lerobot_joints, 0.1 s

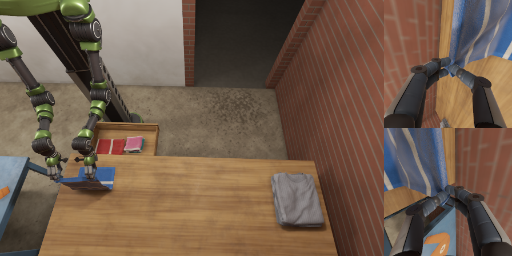R joints -13 18 84 -4 -90 20, 700 -129 1074, 79 -10 -61, 61 -8 79, 0, tips 0 -9 144, 12 3 147, -12 1 145. L joints -14 23 77 -2 -87 6, 727 81 1074, 79 -10 -61, -60 8 -79, 0, tips 0 10 144, 12 -3 146, -12 -5 144. Torso joints 835. Base. Camera 1107 620 2293, -45 7 -89, 15 99 0
{"right_j1.pos": -12.7, "right_j2.pos": 18.2, "right_j3.pos": 83.9, "right_j4.pos": -4.2, "right_j5.pos": -90.3, "right_j6.pos": 19.5, "right_grip.pos": 0, "right_thumb_x.pos": 0.0, "right_thumb_y.pos": -9.4, "right_thumb_z.pos": 144.4, "right_index_x.pos": 11.5, "right_index_y.pos": 2.8, "right_index_z.pos": 146.7, "right_middle_x.pos": -11.5, "right_middle_y.pos": 1.3, "right_middle_z.pos": 144.8, "left_j1.pos": -13.7, "left_j2.pos": 23.0, "left_j3.pos": 76.7, "left_j4.pos": -1.5, "left_j5.pos": -87.2, "left_j6.pos": 6.4, "left_grip.pos": 0, "left_thumb_x.pos": 0.0, "left_thumb_y.pos": 9.8, "left_thumb_z.pos": 143.5, "left_index_x.pos": 11.5, "left_index_y.pos": -3.2, "left_index_z.pos": 145.8, "left_middle_x.pos": -11.5, "left_middle_y.pos": -4.8, "left_middle_z.pos": 144.4, "t1.pos": 835.2, "forward.pos": 0.0, "left.pos": 0.0, "turn_left.pos": 0.0}

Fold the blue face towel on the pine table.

{"right_j1.pos": -11.4, "right_j2.pos": 22.8, "right_j3.pos": 74.7, "right_j4.pos": -2.8, "right_j5.pos": -88.3, "right_j6.pos": 18.5, "right_grip.pos": 0, "right_thumb_x.pos": 0.0, "right_thumb_y.pos": 16.3, "right_thumb_z.pos": 129.1, "right_index_x.pos": 11.5, "right_index_y.pos": -17.9, "right_index_z.pos": 134.7, "right_middle_x.pos": -11.5, "right_middle_y.pos": -17.7, "right_middle_z.pos": 134.6, "left_j1.pos": -13.3, "left_j2.pos": 28.4, "left_j3.pos": 66.0, "left_j4.pos": -1.4, "left_j5.pos": -84.8, "left_j6.pos": 6.2, "left_grip.pos": 0, "left_thumb_x.pos": 0.0, "left_thumb_y.pos": -12.9, "left_thumb_z.pos": 130.4, "left_index_x.pos": 11.5, "left_index_y.pos": 16.7, "left_index_z.pos": 134.9, "left_middle_x.pos": -11.5, "left_middle_y.pos": 11.3, "left_middle_z.pos": 136.1, "t1.pos": 835.2, "forward.pos": -0.1, "left.pos": 0.0, "turn_left.pos": 0.0}
